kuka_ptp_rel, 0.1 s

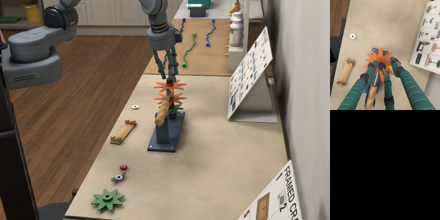R joints -31 75 37 95 6 53 -9, 547 -158 192, 22 12 -97, 85 46 25, 44. Torso joints 822. Base. Camera 43 -1511 792, 29 84 -46, 94 -35 -4

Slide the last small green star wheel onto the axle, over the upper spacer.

PTP_REL {A1 -0.91, A2 1.94, A3 -1.06, A4 -0.23, A5 0.04, A6 0.74, A7 0.15}
